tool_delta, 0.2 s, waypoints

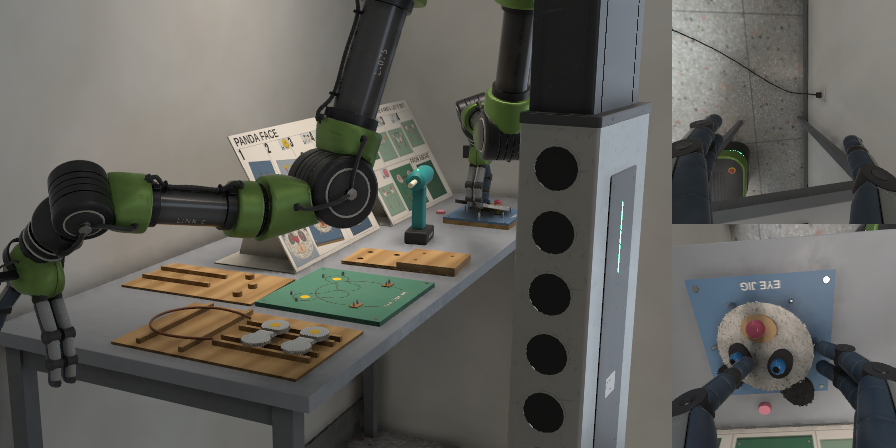R 355 440 2173, 0 100 0, -43 0 -90, 67, tips 0 -42 145, 12 43 147, -12 42 147. L -405 428 1102, -17 99 -3, -81 -12 57, 126, tips 0 75 145, 12 -74 147, -12 -74 147. Base. Camera 495, 0 23 97, 100 0 0

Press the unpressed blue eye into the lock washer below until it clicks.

R500499490500500500508t500493500i500500500m500501500 L500500500500500500500 B500500500
